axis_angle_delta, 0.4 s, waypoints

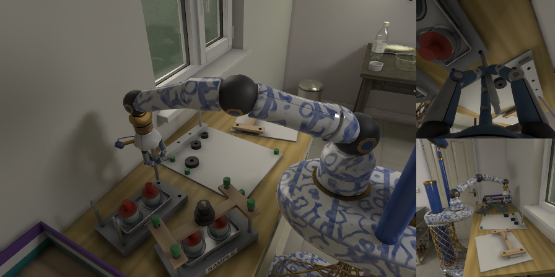R 650 148 129, 2 -10 -99, 29 -95 11, 6, tips 0 -7 146, 11 6 146, -12 7 146. Base. Camera 102 694 744, 41 -71 -58, -88 -47 -5

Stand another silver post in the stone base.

position: -0.1 1.0 -0.6; rotation: 0.19 0.07 -0.98 2.1; gripper: 0.0; thumb: 0.0 0.8 -0.4; index: -1.1 -0.5 -0.6; middle: 1.0 -0.6 -0.6
base: 0.0 0.0 0.0
